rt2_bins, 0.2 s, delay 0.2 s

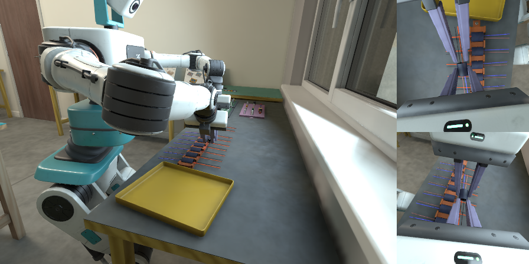R 394 -2 83, 12 68 -73, 99 -17 0, 17. L 402 46 73, -2 -10 -99, -98 18 0, 30. Base. Camera 349 -743 378, 1 94 -34, 100 1 3

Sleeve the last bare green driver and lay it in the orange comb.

0 126 107 132 128 128 128 220 129 150 128 130 128 162 201 128 128 128
